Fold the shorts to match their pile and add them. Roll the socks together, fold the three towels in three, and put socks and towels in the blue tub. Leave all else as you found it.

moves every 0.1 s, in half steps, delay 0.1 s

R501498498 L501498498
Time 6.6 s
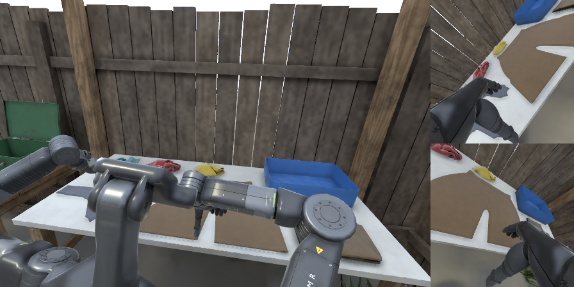C520 R493620386500600500545500589096t515488623i521606624m504606625r487607622l472604602e556572335 L401608409500600500455500411096t515512623i521394624m504394625r487393622l472396602e334595346

R512496498500502500500
R526494500500506500500
R548492500500512500500 L502496496
R566490502500516500500
R581490503502518501500
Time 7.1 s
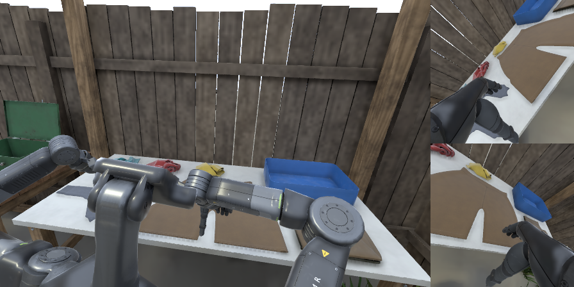C520 R501618386500600499551500586096t515488623i521606624m504606625r487607622l472604602e561573331 L401608409500600500455500411096t515512623i521394624m504394625r487393622l472396602e334595346

R589488505502520501500
R591488505500522500500
R591486505500522500500
R591488505501522498500
R591488505501522498500
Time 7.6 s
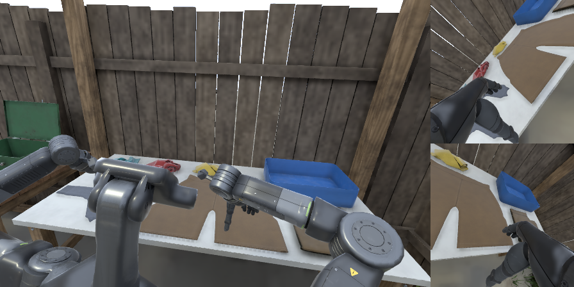C520 R524616388500600500566500575096t515488623i521606624m504606625r487607622l472604602e571575322 L401608409500600500455500411096t515512623i521394624m504394625r487393622l472396602e334595346

R591486505500522500500
R593486506500522500500
R593488506500522500500
R591488505501522498500
R592488504501522498500
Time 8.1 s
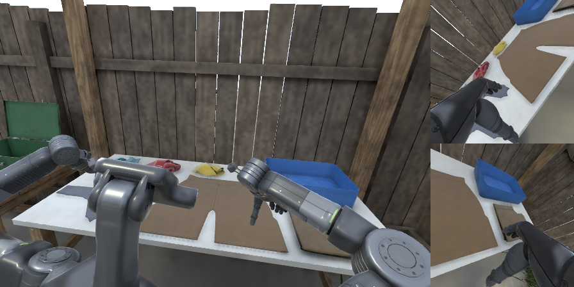C520 R544613390499600500578501562096t515488623i521606624m504606625r487607622l472604602e576576316 L401608408500600500455500411096t515512623i521394624m504394625r487393622l472396602e334595346

R591486505501522498500
R591486505500522500500
R591486505500522500500
R589488505500522500500
R583490504501520498500
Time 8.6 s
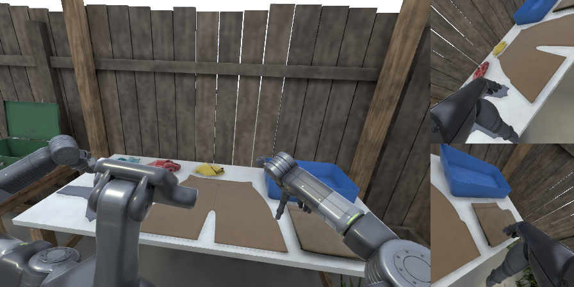C520 R570610392500600499590501544096t515488623i521606624m504606625r487607622l472604602e580578311 L401608409500600500455500411096t515512623i521394624m504394625r487393622l472396602e334595346

R570490503501516498500
R554492501503514499500
R533494499e498492499
R516496498
R503496497500500500500
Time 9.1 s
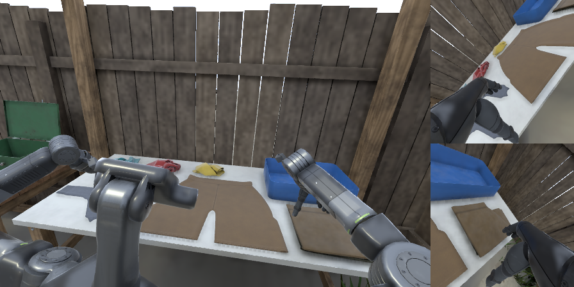C520 R581609393500600500593500535096t515488623i521606624m504606625r487607622l472604602e580578309 L401608409500600500455500411096t515512623i521394624m504394625r487393622l472396602e334595345

hold
hold
R501498498
hold
R502496496
hold
R502496496
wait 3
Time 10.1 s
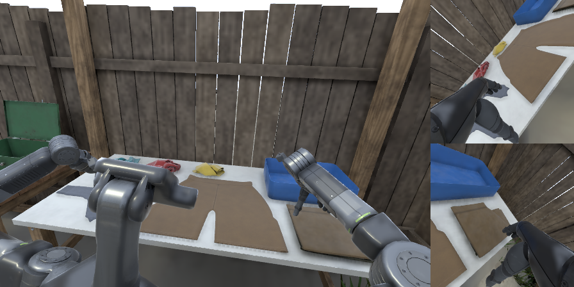C520 R581609393500600500593500536096t515488623i521606624m504606625r487607622l472604602e580578309 L401608409500600500455500411096t515512623i521394624m504394625r487393622l472396602e334595345

B502499503
B507497512
B514495526
B521493539
B527491550
B532489559
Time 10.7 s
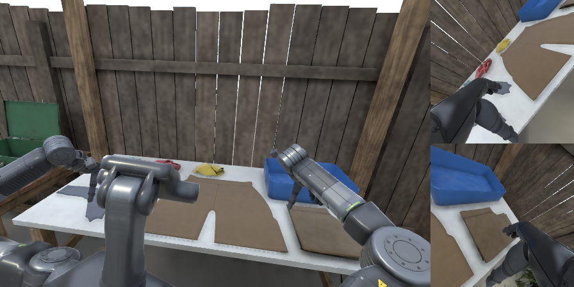C520 R578608405500600500591500542096t515488623i521606624m504606625r487607622l472604602e582578322 L397608408500600500461500408096t515512623i521394624m504394625r487393622l472396602e334595341

B537487567
B541486574
B544486579
B544487580
B544486580
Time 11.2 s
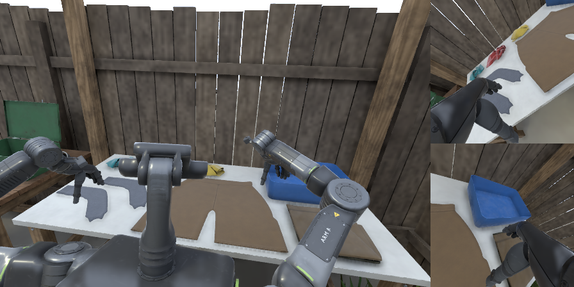C520 R558609447500600500578500563096t515488623i521606624m504606625r487607622l472604602e583578367 L382608406500600500485500401096t515512623i521394624m504394625r487393622l472396602e337595325

B542486577
B540487572
B535489564
B531490556
B525491546
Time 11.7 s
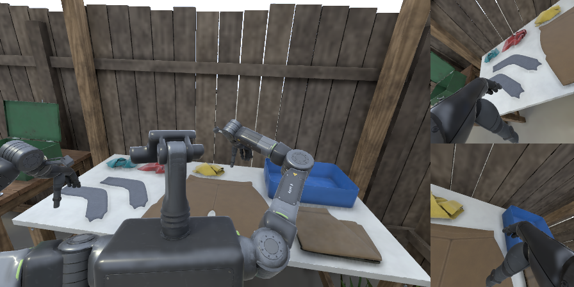C520 R522609489500600500557500582096t515488623i521606624m504606625r487607622l472604602e567577422 L366608399500600500514500401096t515512623i521394624m504394625r487393622l472396602e346595307

B518493534
B511496520
B505498508
hold
hold
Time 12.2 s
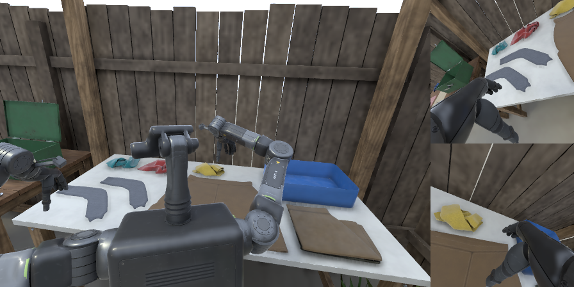C520 R509609499500600500549500587096t515488623i521606624m504606625r487607622l472604602e562577434 L361608396500600500522500403096t515512623i521394624m504394625r487393622l472396602e349595303

hold
hold
hold
R501500498
R495502496498498504500
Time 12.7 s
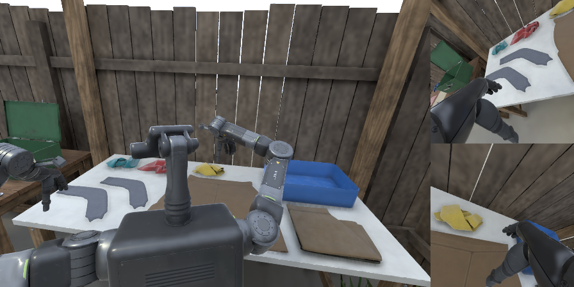C520 R509609499500600500549500587096t515488623i521606624m504606625r487607622l472604602e562578434 L361608396500600500522500403096t515512623i521394624m504394625r487393622l472396602e349595304

R490508494495494507500
R482514492492490508500e499504502
R474520489491488511500e500500500
R465524485488486514500e500502500
R458526480486484518500e499504502
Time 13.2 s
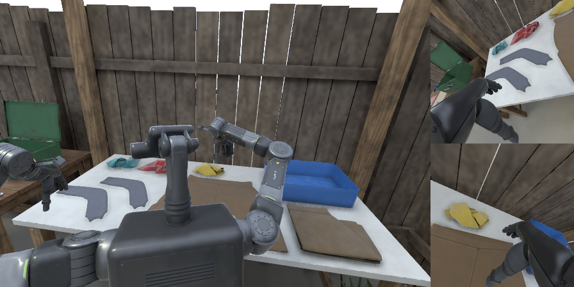C520 R504612497493600494543508590096t515488623i521606624m504606625r487607622l472604602e562578434 L361608396500600500522500403096t515512623i521394624m504394625r487393622l472396602e349595304

R451528477484482522500e498508504
R444530474482480527500e498508504
R439530470479480530500e498510504
R433526463477480534500e499510502
R428522459478482538500e502512505
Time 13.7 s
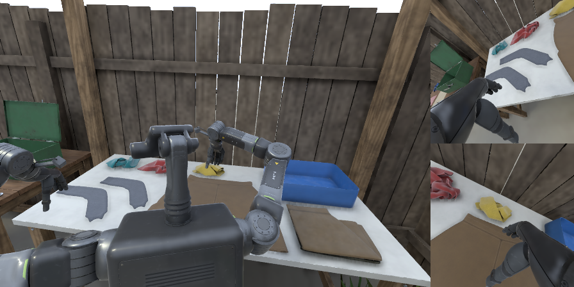C520 R489620490475594476523530592096t515488623i521606624m504606625r487607622l472604602e561580435 L361608396500600500522500402096t515512623i521394624m504394625r487393622l472396602e349595304

R423516455475482544500e500514506
R422508454474484548500e500516506
R419498455473486549500e498514506
R420490458473492554500e500518506
R420478462472496558500e500514504
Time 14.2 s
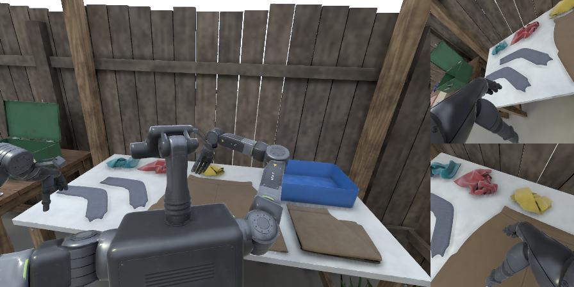C520 R468622478448570452494553584096t515488623i521606624m504606625r487607622l472604602e561584436 L361608396500600500522500403096t515512623i521394624m504394625r487393622l472396602e349595304

R426468469469502559500e500516504
R430458480469508559500e500518504
R438452494468516560500e500522506
R448452511466522560500e500518504
R460452529464530556500e500518504
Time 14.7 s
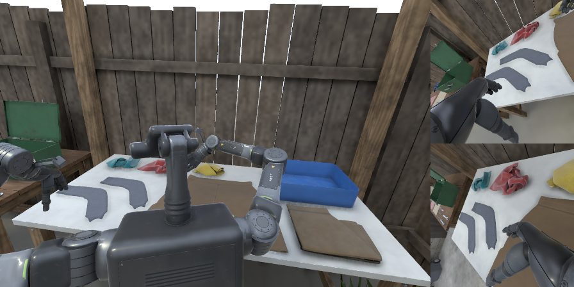C520 R448611473420522444468564570096t515488623i521606624m504606625r487607622l472604602e560588438 L361608396500600500522500402096t515512623i521394624m504394625r487393622l472396602e349595304

R472456547463538552500e500524506
R484466565460544548500e500524504
R499478580460550544500e498522506
R510484595456558538500e496516505
R520486608452564536500e491510505
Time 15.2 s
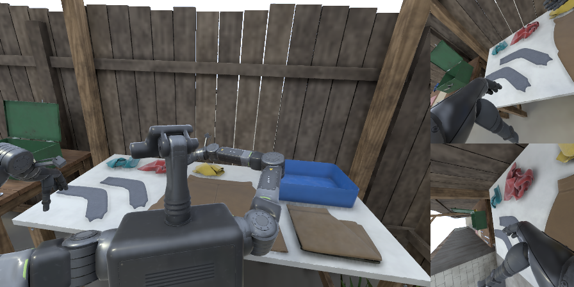C520 R442601487407474472462569561096t515488623i521606624m504606625r487607622l472604602e560592439 L361608396500600500522500402096t515512623i521394624m504394625r487393622l472396602e349595304

R531476617449570535500
R540468616448574532500
R548456604448574532500e474482504
R553460587446572532500e470478505
R557474567442568530500e468476504
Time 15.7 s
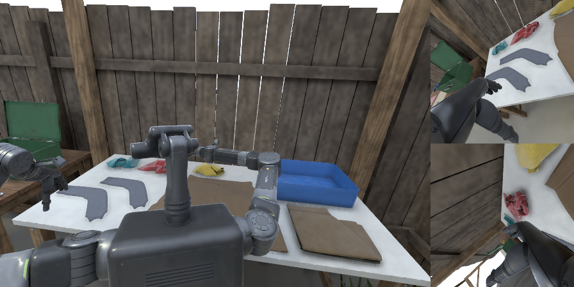C520 R450594518424451543473584547096t515488623i521606624m504606625r487607622l472604602e556591440 L361608396500600500522500402096t515512623i521394624m504394625r487393622l472396602e349595304

R556486547441564527500e466474503
R556500528439562527500
R554514512433562531500
R553526503422566546500
R545532501419572564500
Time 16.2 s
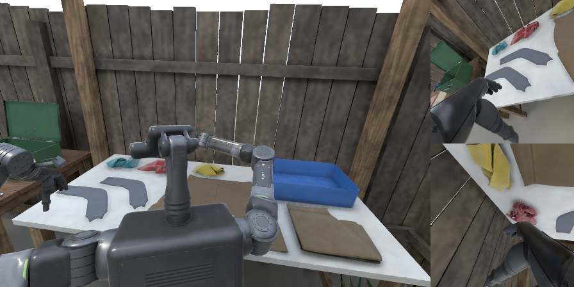C520 R466594532474477594469594514096t515488623i521606624m504606625r487607622l472604602e548585441 L361608396500600500522500403096t515512623i521394624m504394625r487393622l472396602e349595304

R535538504423574576500
R523542503431570577500
R512542498438564572500
R500542489442558562500
R490540483445550555500
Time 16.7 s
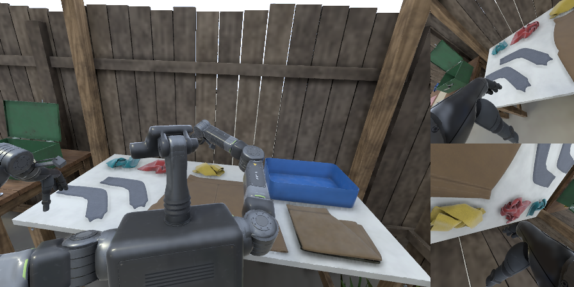C520 R475608532527548583416555496096t515488623i521606624m504606625r487607622l472604602e534588443 L361608396500600500522500402096t515512623i521394624m504394625r487393622l472396602e349595304

R483538478448542548500
R478534476452536543500e460508503
R476530475457530536500e462506502
R476526475458528532500e463506500
R476522475459524531500
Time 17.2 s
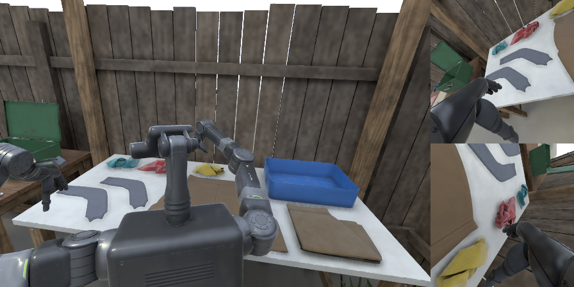C520 R470619525523587543403520511096t515488623i521606624m504606625r487607622l472604602e525591443 L361608396500600500522500402096t515512623i521394624m504394625r487393622l472396602e349595304

R478520476462522528500
R479516478468518524500
R482514480472516521500
R486510481475514518500
R488508482479512515500
